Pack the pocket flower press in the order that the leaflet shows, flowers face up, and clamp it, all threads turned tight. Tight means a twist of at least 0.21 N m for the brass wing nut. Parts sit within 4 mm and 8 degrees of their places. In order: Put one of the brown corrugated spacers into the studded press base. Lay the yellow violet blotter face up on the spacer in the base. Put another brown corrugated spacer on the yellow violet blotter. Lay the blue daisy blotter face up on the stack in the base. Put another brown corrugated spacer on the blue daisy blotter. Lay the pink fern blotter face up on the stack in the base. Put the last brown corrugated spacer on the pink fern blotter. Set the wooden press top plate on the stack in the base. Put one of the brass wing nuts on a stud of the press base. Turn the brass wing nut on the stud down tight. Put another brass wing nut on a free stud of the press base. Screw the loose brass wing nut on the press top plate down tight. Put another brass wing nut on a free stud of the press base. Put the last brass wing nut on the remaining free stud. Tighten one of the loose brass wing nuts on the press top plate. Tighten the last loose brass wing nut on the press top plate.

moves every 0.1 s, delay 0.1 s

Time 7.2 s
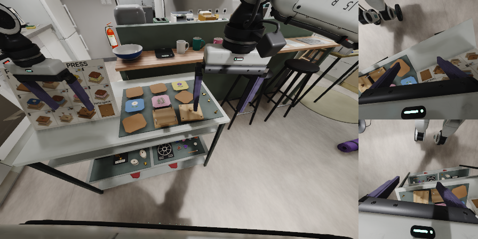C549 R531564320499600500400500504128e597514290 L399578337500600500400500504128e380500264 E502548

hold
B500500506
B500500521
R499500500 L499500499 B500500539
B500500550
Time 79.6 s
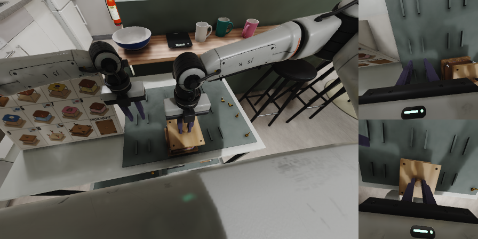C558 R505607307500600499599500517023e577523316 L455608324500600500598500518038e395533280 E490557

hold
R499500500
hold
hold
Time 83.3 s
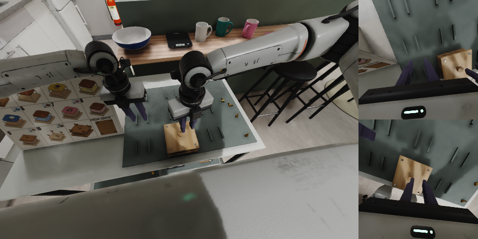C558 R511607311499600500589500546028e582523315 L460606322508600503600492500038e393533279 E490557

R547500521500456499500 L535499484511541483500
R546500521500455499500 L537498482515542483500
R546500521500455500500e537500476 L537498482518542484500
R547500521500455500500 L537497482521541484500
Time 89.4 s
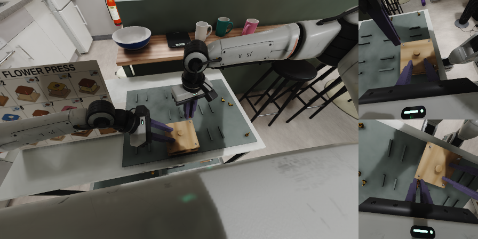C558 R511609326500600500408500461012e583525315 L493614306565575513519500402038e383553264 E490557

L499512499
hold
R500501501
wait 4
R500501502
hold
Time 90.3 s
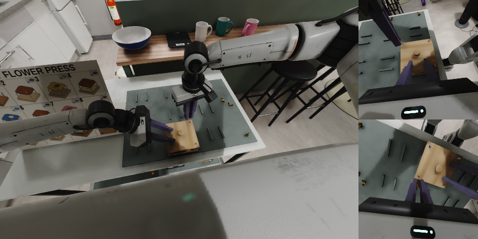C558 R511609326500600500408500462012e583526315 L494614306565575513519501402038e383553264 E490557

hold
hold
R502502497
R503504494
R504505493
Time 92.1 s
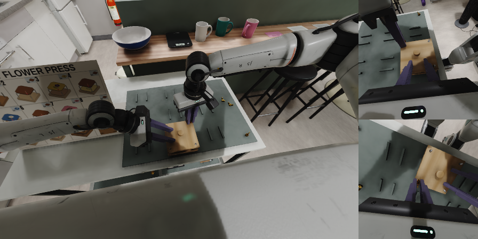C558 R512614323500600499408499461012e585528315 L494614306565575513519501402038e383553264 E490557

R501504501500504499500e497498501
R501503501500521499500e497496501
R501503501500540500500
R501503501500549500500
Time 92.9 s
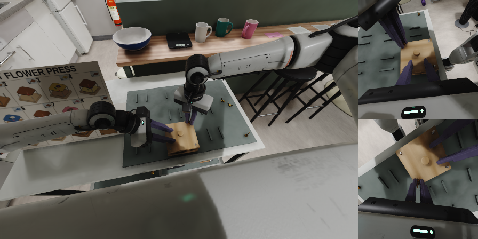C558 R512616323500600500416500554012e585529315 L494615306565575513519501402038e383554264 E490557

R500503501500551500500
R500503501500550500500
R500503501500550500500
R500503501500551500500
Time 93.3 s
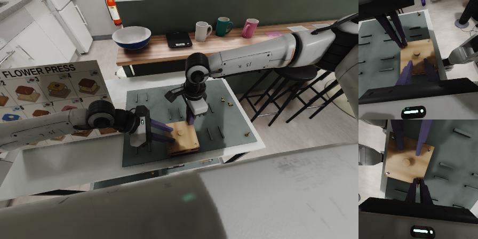C558 R513615323500600500476500597012e584528315 L493614306565575513519501402038e383553264 E490557

R500503501500551500500
R500503501500551500500e500501500
R500503501500551500500
R500503501500551500500
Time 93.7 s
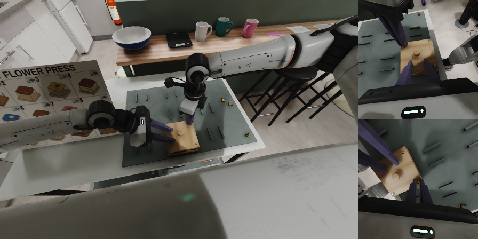C558 R513615323500600500550500587012e585529315 L494614306565575513519501402038e383553264 E490557

R500503501500551500500
R500503501500551500500e500499500
R500503501500551500500
R500503501500550499500
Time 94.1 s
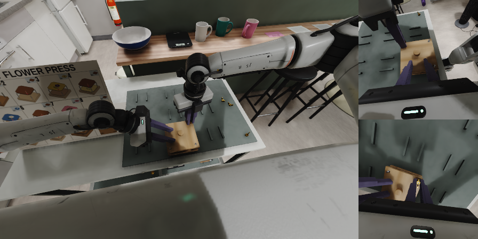C558 R513615323500600500596500528012e585529315 L494614306565575513519501402038e383553265 E490557

R500503501500547500500
R500503501500530500500
R500503501500511500500
hold
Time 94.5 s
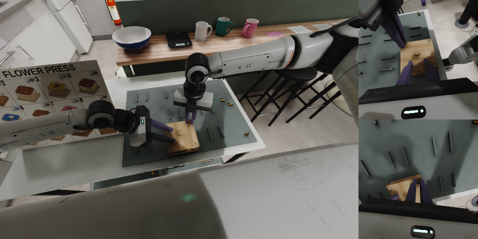C558 R512615323500600500597500475012e585529315 L494614306565575513519501402038e383553265 E490557

hold
R501503501500500500526
hold
hold
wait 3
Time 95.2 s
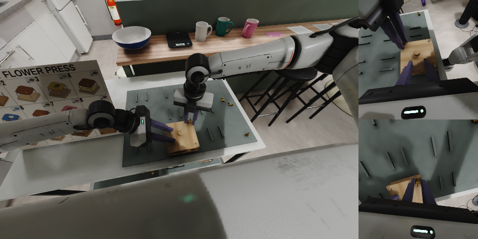C558 R513615323500600500597500475033e585530315 L494614306565575513519501402038e383553264 E490557

R499500501500497500500
R499500501500478500500
R500499501499458500500e500496500
R500499501499449500500
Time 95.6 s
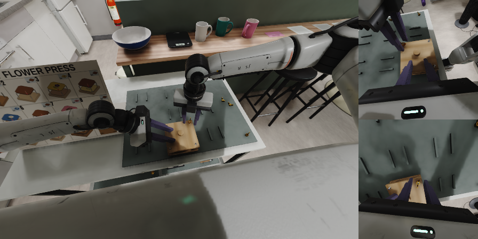C558 R513615323500600500599500488038e585530315 L494614306565575513519501402038e383553264 E490557

R500499501500448500500
R500500501500448500500
R500500501500448500500
R500500501499447500500e500497500
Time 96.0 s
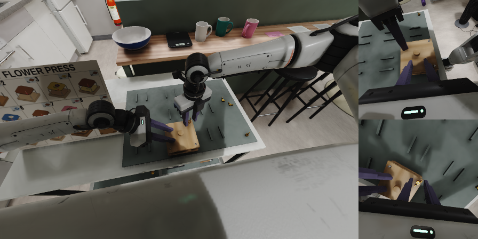C558 R513615323500600500579500561038e585529315 L494614306565575513519501402038e383553264 E490557

R500499501499447500500
R500499501500448501500
R500500500500448500500
R500500501499448500500
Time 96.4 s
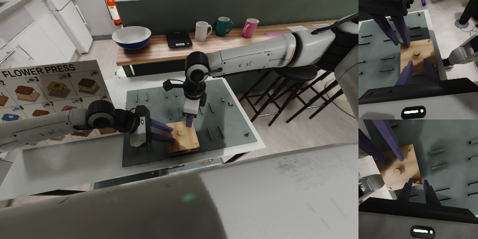C558 R513614323500600500511500599038e585528315 L494614306565575513519501402038e383553264 E490557

R500500501499447500500e500498500
R500501501500447500500
R500501500500448500500
R500501500499448500500
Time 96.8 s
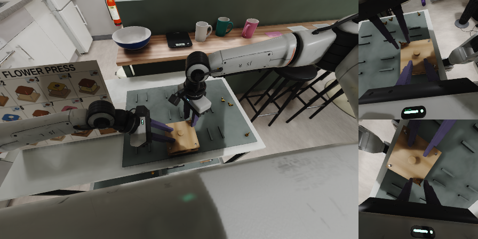C558 R512614323500600500436500577038e585528315 L494614306565575513519501402038e383553264 E490557

R500500501500448500500e499496500
R500500501500448500500
R500500501500447500500
R500501501499447500500
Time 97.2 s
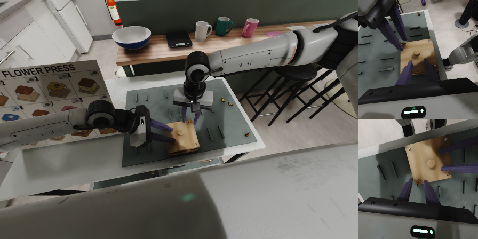C558 R512614323500600500400500509038e584527315 L494614306565575513519501402038e383553264 E490557

R501501501500448500500
R500501501500448500500
R500501501500451500500e500496500
R500501501500470500500
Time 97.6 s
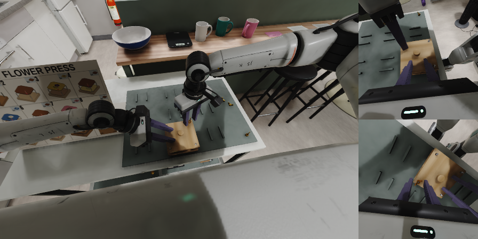C558 R513614323500600500424500435038e585528315 L494614306565575513519501402038e383553264 E490557

R500500501500489500500
hold
hold
R509501495
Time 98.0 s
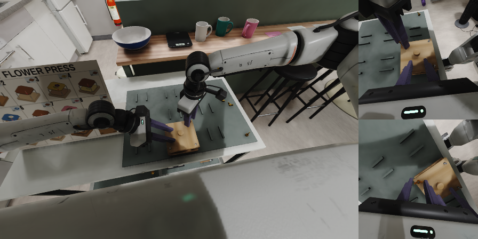C558 R512614323500600500445500417038e584527315 L494614306565575513519501402038e383553264 E490557

R517501491
R512500498
R500500508
R489501514
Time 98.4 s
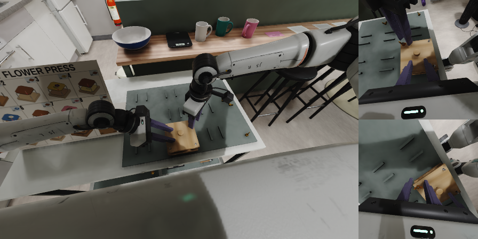C558 R517614321499600500444500417038e589527313 L493614306565575513519501402038e383553264 E490557

R482501519
R486501523
R493501520
R503501517
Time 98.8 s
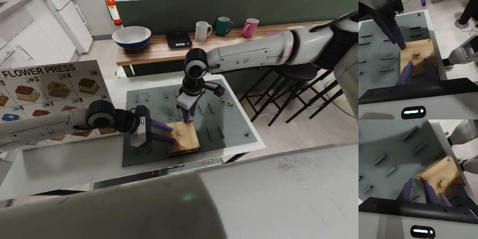C558 R511614328500600499444499417038e583528315 L494614306565575513519501402038e383553264 E490557

R510501514
R517501506
R521501497
R520500489
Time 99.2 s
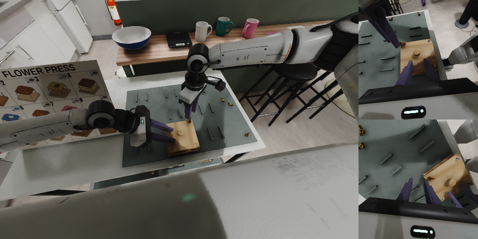C558 R515614333499600500444499417038e585528315 L494614306565575513519501402038e383553264 E490557

R517500484
R507501483
R497501485
R488501489499500499500
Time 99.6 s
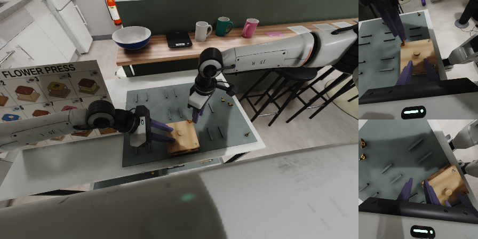C558 R521614327499600500444500417038e592528312 L494614306565575513519501402038e383553264 E490557

R482501494
R479500503
R478500512
R484500518
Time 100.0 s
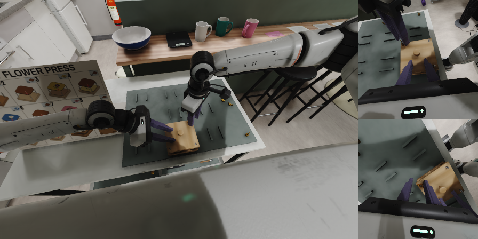C558 R515614324501600499444500417038e586528314 L493614306565575513519501402038e383553264 E490557

R493501519
R503501518
R510501514e506496498
R517500506
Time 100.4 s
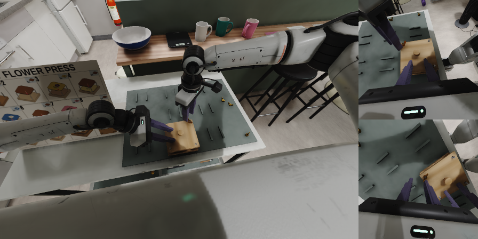C558 R511614331500600499444499417038e582529316 L494614306565575513519501402038e383553264 E490557

R521500497
R521501489
R517501485
R507500484
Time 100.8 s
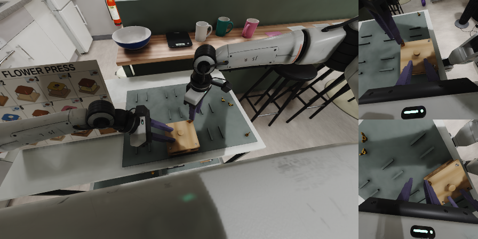C558 R519614330500600500444500417038e590527313 L494614306565575513519501402038e383553264 E490557

R497500485
R488500489
R483500493
R482499503
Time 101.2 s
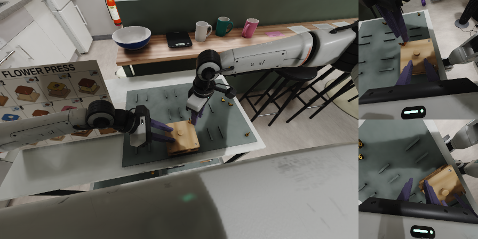C558 R519614325500600500444500417037e590527313 L494614306565575513519501402038e383553264 E490557

R483498511500500501469
R488498504
R494500493
R498501492
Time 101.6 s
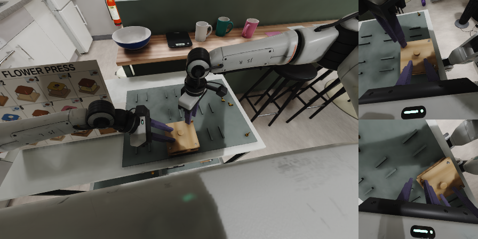C558 R513613325500600500444500417038e585527315 L494614306565575513519501402038e383553264 E490557

hold
hold
R500500501499500500495
hold
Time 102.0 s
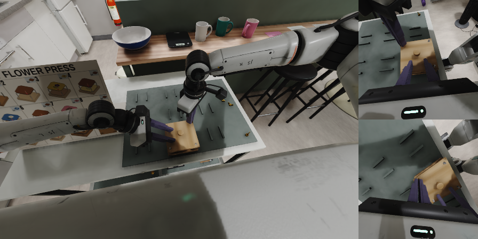C558 R513613323500600500444500417004e585527315 L494614306565575513519501402038e383553264 E490557

hold
hold
R500501501500523500500
R500501501500546500504
